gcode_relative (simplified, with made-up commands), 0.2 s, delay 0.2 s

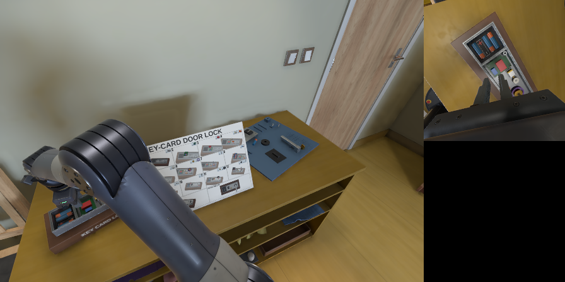R 590 265 148, 21 2 -98, 96 -21 21, 21. Base. Camera 12 107 734, 64 -43 -64, -55 -83 0

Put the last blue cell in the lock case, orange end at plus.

G91 G1 X-22.6 Y-41.5 Z11.2 A2.1 B1.4 C-10.0 S20.8
